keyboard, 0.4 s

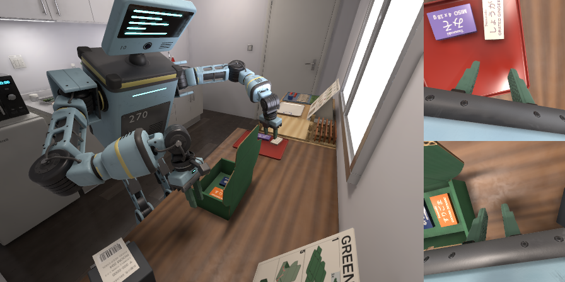R -47 449 425, 23 96 -13, -50 0 -86, 26. L 330 489 943, 22 96 19, 59 3 -80, 51. Base. Camera 586, 0 49 87, 100 0 0

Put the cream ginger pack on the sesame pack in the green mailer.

L> d48 f8 w47 q13 l2
